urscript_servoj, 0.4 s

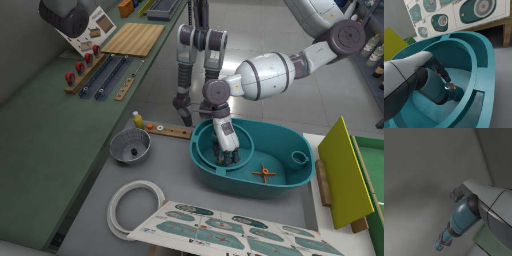R joints 75 14 -27 119 10 -102 99, 727 -32 779, 68 60 -43, 70 -71 11, 119, tips 21 -14 152, 30 130 154, 6 130 155. L joints 42 55 -61 114 16 -90 106, 568 325 83, 2 -1 -100, -64 -77 0, 21, tips 31 -38 153, 27 -84 154, 1 -75 155. Torso joints 551. Camera 973 385 749, -57 -26 -78, -38 92 -2
servoj([1.3050, 0.2413, -0.4677, 2.0808, 0.1792, -1.7854, 1.7345]) # right
rq_move(0) # right
set_thumb([0.021, -0.014, 0.152]) # right
set_index([0.030, 0.130, 0.154]) # right
set_middle([0.006, 0.130, 0.155]) # right
servoj([0.7243, 0.9512, -1.0658, 1.9815, 0.2759, -1.5764, 1.8484]) # left
rq_move(210) # left
set_thumb([0.031, -0.038, 0.153]) # left
set_index([0.027, -0.084, 0.154]) # left
set_middle([0.001, -0.075, 0.155]) # left
set_torso([0.551])

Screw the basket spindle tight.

rq_move(248) # left
set_thumb([0.025, -0.043, 0.153]) # left
set_index([0.029, -0.076, 0.154]) # left
set_middle([0.006, -0.075, 0.154]) # left
